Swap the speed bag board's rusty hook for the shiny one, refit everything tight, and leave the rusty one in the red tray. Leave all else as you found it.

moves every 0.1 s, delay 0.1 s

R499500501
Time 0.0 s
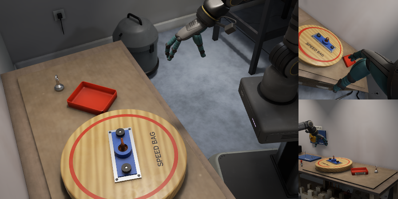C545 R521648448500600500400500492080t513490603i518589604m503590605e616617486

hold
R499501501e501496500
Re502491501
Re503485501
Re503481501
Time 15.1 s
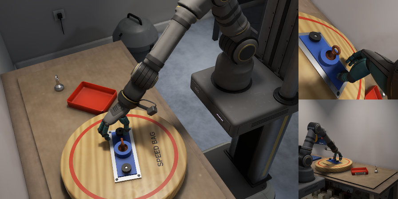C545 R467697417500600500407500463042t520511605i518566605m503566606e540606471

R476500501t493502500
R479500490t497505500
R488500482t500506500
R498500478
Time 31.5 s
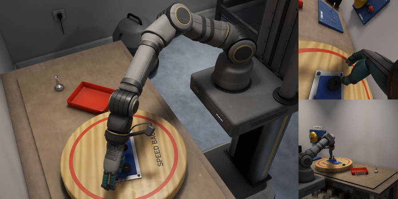C545 R471697376500600500461500408041t507513605i518566605m503566605e513632469

R518499511t505500500
R510499519t505497500
R501499523t503495500e500493519
R490500520t500493500
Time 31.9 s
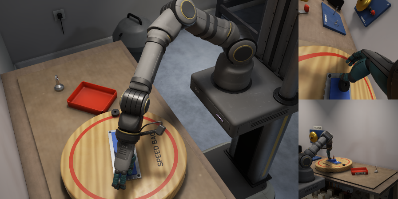C545 R478697378500600500461500408035t514519604i518566605m503566605e516627472

R482500515t498493500
R477500505t495494500
R476499496t492498500
R483500485t492503500
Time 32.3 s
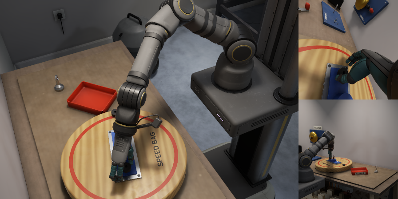C545 R474697383500600500461500408047t518507604i518566605m503566605e514628476

R492500479t495506500
R504500479t499506500
R513499483
R519499493t503503501
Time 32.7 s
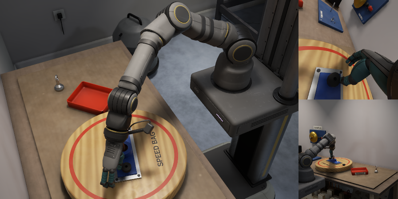C545 R470697377500600500461500408043t509511604i518566605m503566605e513632470

R520499502
R517499512t503499501
R510500519t502497500
R500500522
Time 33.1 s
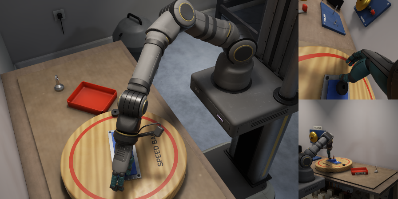C545 R477697376500600500461500408038t512516605i518566605m503566605e515628470

R492500521t499496500
R492499518
R497499514t497500500
R501499509
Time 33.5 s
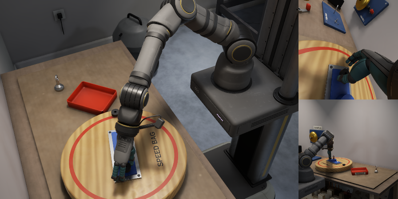C545 R476697383500600500461500408043t514510605i518566605m503566605e516626476

R502499506
Rt500501500
hold
hold
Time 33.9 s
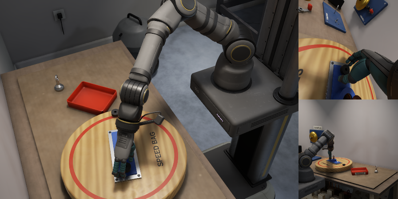C545 R477697386500600500461500408042t513511605i518566605m503566605e517625478

R500500500500496500500t500503500i500498501m500497500
R500500500500492500500t500505500i500495501m500495500
R499500501500490500500t500505500i500495500m500495500
R499500501500489500500t500505500i500494500m500495500
R500500501500488500500t500505500i500493500m500495500
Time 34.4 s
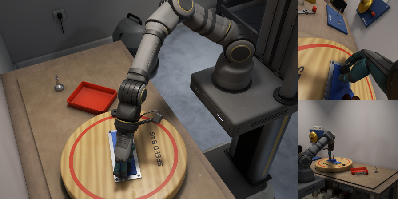C545 R477697386500600500468500405034t513515605i518562606m503562605e515627479

R500500501500487500500t500505500i500494500m500495500e487520507
R500500501500486500500t500505500i500493500m500495500
R499499500500486500500t500501500i500498500m500495500
R499500500500486500500m500494500
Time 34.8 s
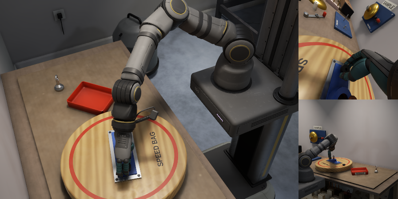C545 R477697386500600500485500401023t513520605i518556606m503556606e510635482

R499499501500487500500t500506498i500495498m501499499
R500495501500494500500t500511498i500492498m501499499
R500489501500503500500t500511497
R500484498500512500500t500510498m500497499
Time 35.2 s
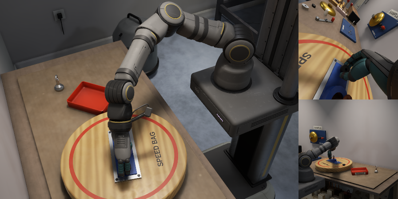C545 R477697386500600500498500400022t513520605i518555606m504555606e508638482

R501482495500518500500
R502487491500521500500
R502492488500522500500
R503498485500521500500i499493498
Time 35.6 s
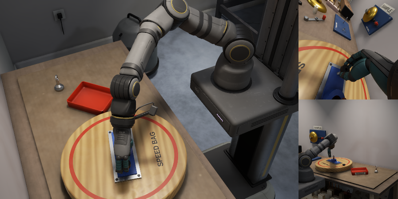C545 R477692384500600500479500402021t513521605i518555606m503555606e512630480

R503501483500522500500t501510498
R504502482500522500500
R504502482500522500500
R503502482500522500500t501511498i500492498
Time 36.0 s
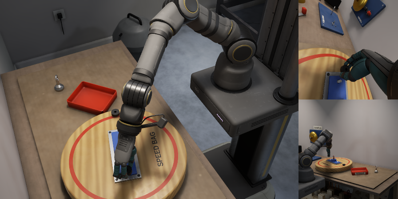C545 R478692379500600501454501411021t513521605i518555606m503555606e519623472

R503502482499522501500
R503504483499522501500t501511497m500496498
R502506485499520501500
R502513489500514500500t501512497
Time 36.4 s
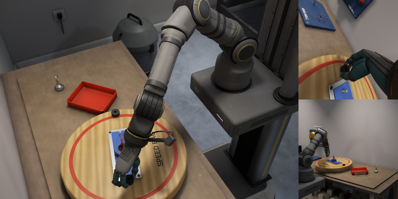C545 R479693372500600500432500426021t513521605i519554606m503555605e525621461

R501521494
R500522497500503500500e497509492
R500517500i499492497
R500509500
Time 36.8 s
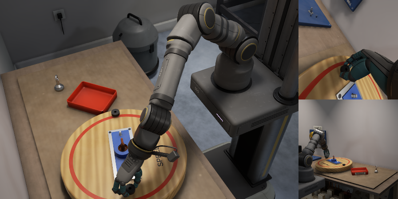C545 R480699369500600500424500436021t513521605i519554606m503555605e527623455

R500503501
hold
hold
Rt501506499i499496499m500498499
Rt499500500i500500501m500500501
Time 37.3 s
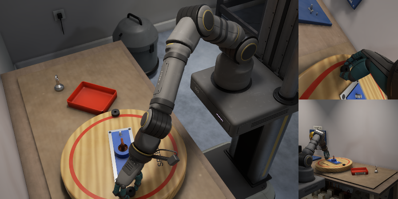C545 R480701369500600500423500436021t513521605i518554605m503555605e526624454

Rt500499500i500501500m500501500
Rt500499500i500501500m500502500
Rt500498499i500502499m500503499
Rt500497500i500503500m500503500
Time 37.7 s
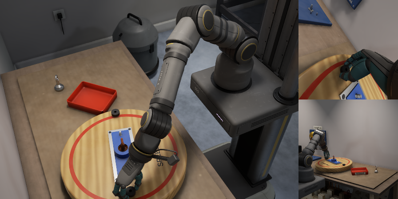C545 R480701369500600500423500436024t513519605i518556606m503556605e526624454

Rt500492500i500509500m500508500
Rt500488500i500514500m500513500
Rt500485500i500517500m500517500
Rt500486500i500516500m500516500
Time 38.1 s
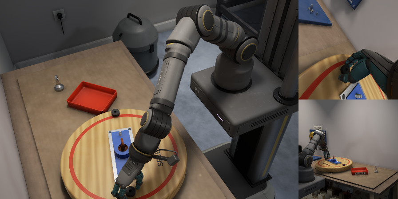C545 R480701369500600500423500436040t513512605i518565606m503564605e526624454

hold
hold
hold
hold
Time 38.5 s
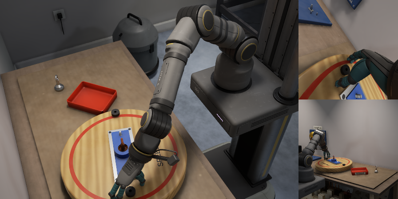C545 R480701369500600500423500436069t513498605i518580606m503580605e526624454

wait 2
R500493501
R500483501
R499469502
R498456505
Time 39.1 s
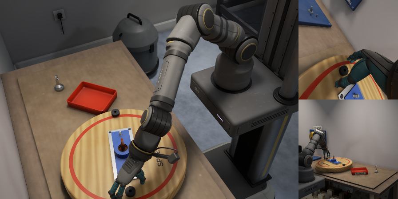C545 R480698369500600500423500436070t513498605i518580606m503580605e527623455

R497453512500502500500
R496458522500507500500
R494470531500513500500
R493482537500518500500
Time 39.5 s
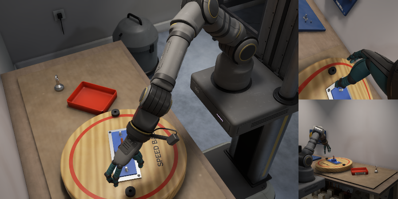C545 R479683374500600500420500440070t513498605i518580606m503580605e529617460

R491492542500520500500
R490499547500521500500
R490502548500521499500
R491502546500520499500e513489515
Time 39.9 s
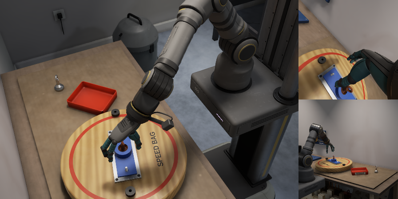C545 R476680388500600500408499460070t513498605i518580606m503580605e536610466

R491502539501517500500
R494502529501512500500
R496501518501507500500
R498500509500504500500
